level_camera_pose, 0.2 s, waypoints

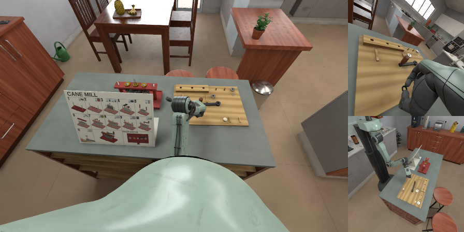R 108 694 467, -1 100 1, 75 0 67, 4, tips 22 38 129, 24 70 131, 8 53 79, -14 50 70. Base. Head 11 56. Camera 753, 0 83 56, 100 0 0
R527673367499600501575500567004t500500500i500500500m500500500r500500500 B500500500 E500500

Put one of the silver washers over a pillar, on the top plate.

R522664372499600500574500567000t501504498i500498499m500499502r500500502
